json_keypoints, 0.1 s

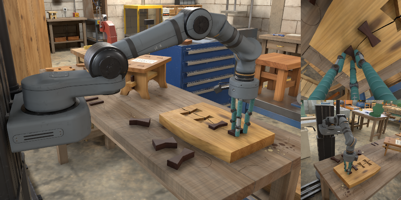R 706 4 60, 1 0 -100, -24 97 0, 33. Base. Camera 72 -774 534, 32 88 -35, 94 -34 0
{"arm": {"points": [704.4, 4.7, 180.1, 711.9, -21.6, 60.3, 699.2, 30.3, 60.0]}, "base": [0.0, 0.0, 0.000]}

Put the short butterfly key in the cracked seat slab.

{"arm": {"points": [704.3, 4.6, 175.1, 710.7, -16.9, 55.2, 700.4, 25.6, 55.0]}}
